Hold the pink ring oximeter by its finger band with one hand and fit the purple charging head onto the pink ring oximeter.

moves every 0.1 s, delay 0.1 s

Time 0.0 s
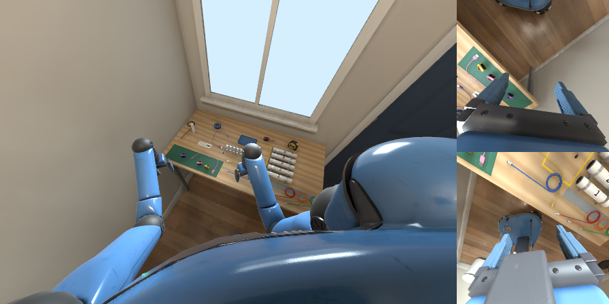C556 R524688336500600500595500532094e546655263 L412687341500600500405500468094e434644266

hold
B501500499
B503502498
B506503496
B509505494
B512506492
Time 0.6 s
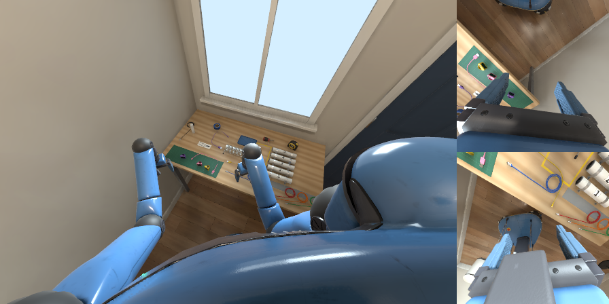C556 R524688336500600500595500532094e546655263 L412686341500600500405500468094e433644265

B515508490
B518509488
B521511486
B523512484
B525513482
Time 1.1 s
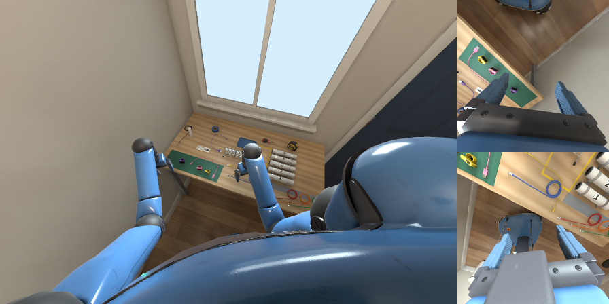C556 R524688336500600500595500532094e547655263 L412687341500600500405500468094e434644264

B528514481
B530515480
B532516479
B533516478
B534517477
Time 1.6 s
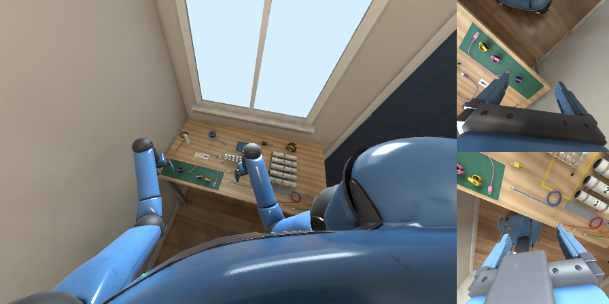C556 R524688336500600500595500532094e547655262 L412687341500600500405500468094e435644264

B535518476
B537519475
B537518475
B537518475
B538519474
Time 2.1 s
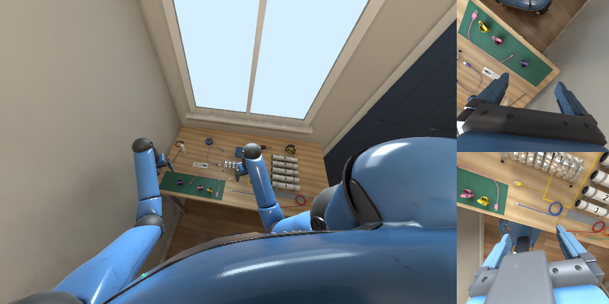C556 R524688336500600500595500532094e548655262 L412687341500600500405500468094e435644263

B538519474
B537518475
B537518476
B536518476
B534518476
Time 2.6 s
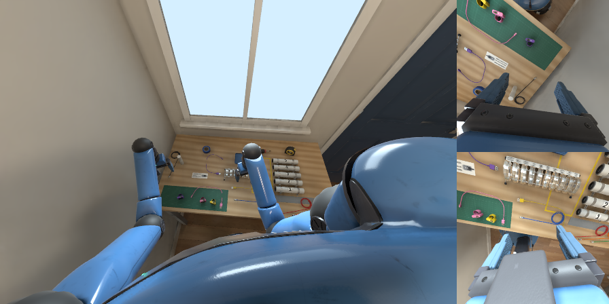C556 R524688336500600500595500532094e548655262 L412687341500600500405500468094e435644263

B533517477
B531516479
B530515480
B528514481
B525513483
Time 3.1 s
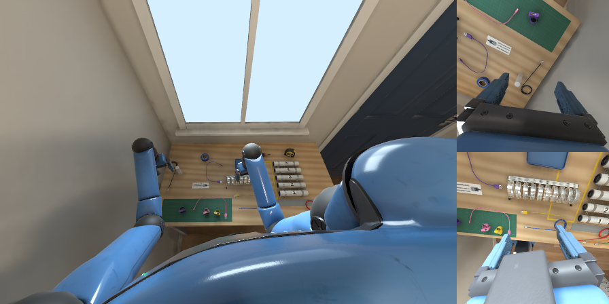C556 R524688336500600500595500532094e548655262 L412687341500600500405500468094e435644264

B523512485
B521510486
B518509487
B515508490
L501499499 B512507492
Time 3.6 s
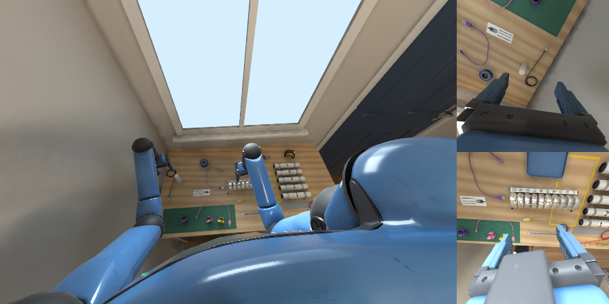C556 R524688335500600500595500532094e547655262 L412687341500600500405500468094e434644264

B509505493
B506503495
B504501498
R501499499
hold
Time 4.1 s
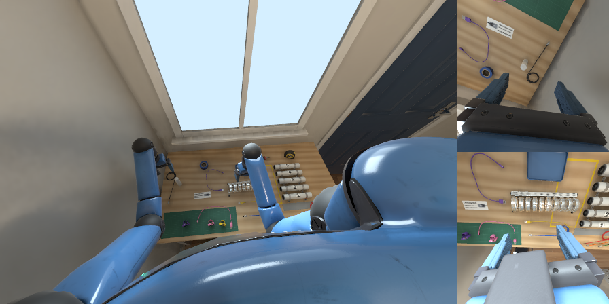C556 R524688336500600500595500532094e547655263 L412687341500600500405500468094e434644265

hold
hold
hold
hold
hold
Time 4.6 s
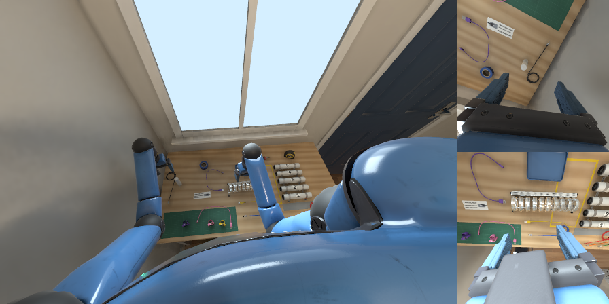C556 R524688336500600500595500532094e546655263 L412687341500600500405500468094e434644266

hold
hold
R500504500e500505500 L500504500e500505500
R500512500e500512500 L500512500e500512500
R500520500e500518499 L500520500e500518499
R500524500e501520498 L500525500e500520499
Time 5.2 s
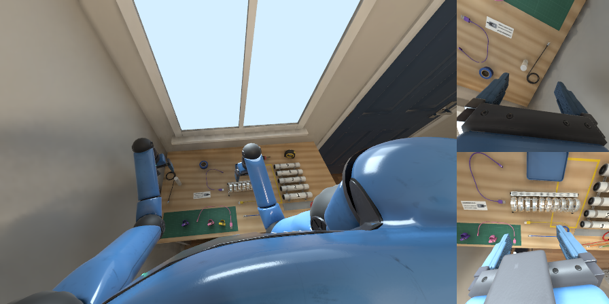C556 R524689336500600500595500532094e546655263 L412687341500600500405500468094e433644266

R500523500e500520499 L500523500e500521499
R500520500e500520500 L500520500e500520500
R500519500e500520500 L500519500e500520500
R500519499e500520500 L500519499e500520500
R500517499e500520500 L500517499e500520500
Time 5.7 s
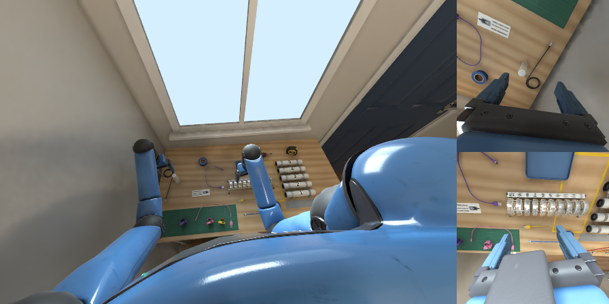C556 R524690336500600500595500532094e546656263 L412689341500600500405500468094e434645265

R500511500e499518502 L500511500e500518501
hold
R500500500
hold
hold
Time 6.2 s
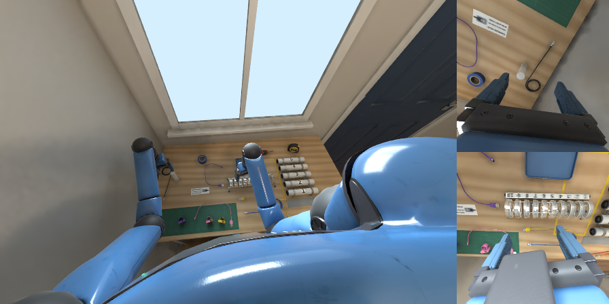C556 R524688336500600500595500532094e546655263 L412686341500600500405500468094e434644265

hold
R494503506502497501494 L510505493498500499496
R487505513503493501485 L521510485495500498489
R482507519501489500500 L531513478492499497500
R478510523498487499474 L537515474492499497482
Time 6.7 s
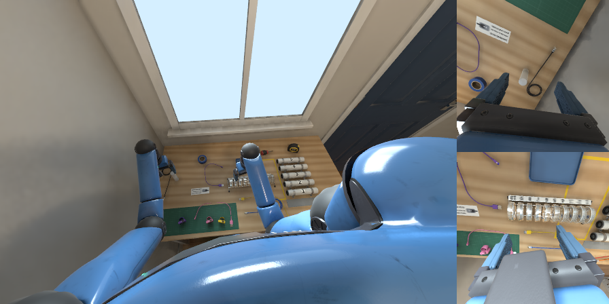C556 R521689338499600503593500536093e546655265 L417689337502600496405500468094e435645264

R475511527498485499500 L540518472494499497500
R473512528499484500489 L541519471496499497488
R473514528500483500500 L541519470497499496500
R473515527500483500490 L541519469497499495493
R473516527500483501500 L541519469494499494500
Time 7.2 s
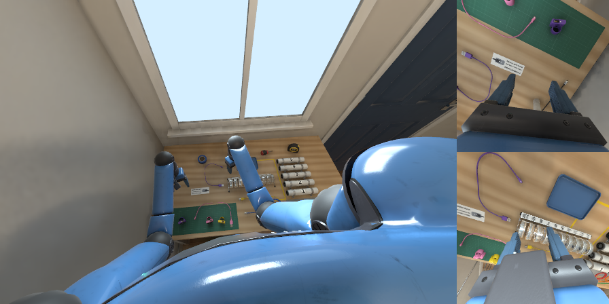C556 R507696353500600500578500562056e538652281 L439699322508599486406502466069e443651251

R474518527501483501490 L540520469491499493494
R475522526501483500500 L540521470489499493500
R477525524501484500495 L539521470488499492495
R481526520501485501500 L536522470485500491500
R485527515500487501500 L532522470483500490500
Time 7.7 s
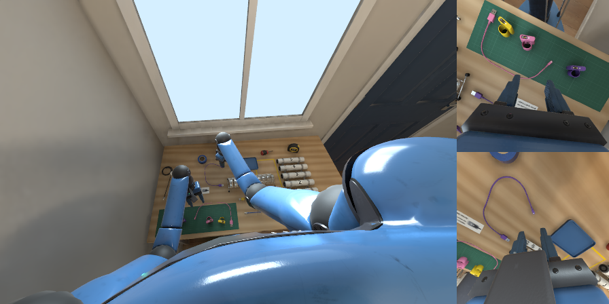C556 R494706366501600500557500582031e528644296 L459709307518594472407507463052e446653243

R491524509500490500500 L523517477484500491500
R496519504501494500500 L513512486486500493500
R499511501501497501500 L506506493491500496500
hold
hold
